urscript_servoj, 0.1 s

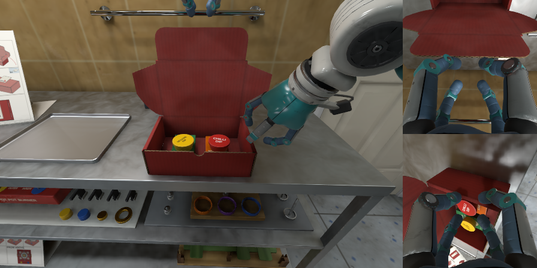R joints 43 38 -51 116 38 -81 -67, 462 -113 863, 45 24 -86, -70 69 -17, 36, tips 0 -24 123, 24 0 123, 0 25 123, -24 0 123. L joints 96 18 -60 59 73 -94 13, 583 11 1077, 29 -1 -96, -68 70 -21, 36, tips 0 25 123, 25 0 123, 0 -24 123, -25 0 123. Torso joints 445. Base. Head 1 34. Camera 165 2 1056, 82 2 -57, 2 -100 0
servoj([0.7553, 0.6588, -0.8873, 2.0293, 0.6589, -1.4221, -1.1759]) # right
rq_move(183) # right
set_thumb([0.000, -0.024, 0.123]) # right
set_index([0.024, 0.000, 0.123]) # right
set_middle([0.000, 0.025, 0.123]) # right
set_ring([-0.024, 0.000, 0.123]) # right
servoj([1.6743, 0.3147, -1.0387, 1.0302, 1.2732, -1.6470, 0.2264]) # left
rq_move(182) # left
set_thumb([0.000, 0.025, 0.123]) # left
set_index([0.025, 0.000, 0.123]) # left
set_middle([0.000, -0.024, 0.123]) # left
set_ring([-0.025, 0.000, 0.123]) # left
set_torso([0.445])
set_base([0.000, 0.000, 0.0000])
set_head([0.0201, 0.6001])

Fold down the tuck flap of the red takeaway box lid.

servoj([0.7482, 0.6338, -0.9111, 1.9591, 0.6337, -1.3696, -1.1974]) # right
rq_move(182) # right
set_thumb([0.000, -0.025, 0.123]) # right
servoj([1.6397, 0.3150, -1.0489, 1.0510, 1.2540, -1.6250, 0.2378]) # left
rq_move(181) # left
set_index([0.024, 0.000, 0.123]) # left
set_ring([-0.024, 0.000, 0.123]) # left
set_base([0.000, 0.000, -0.0002])
set_head([0.0213, 0.6001])
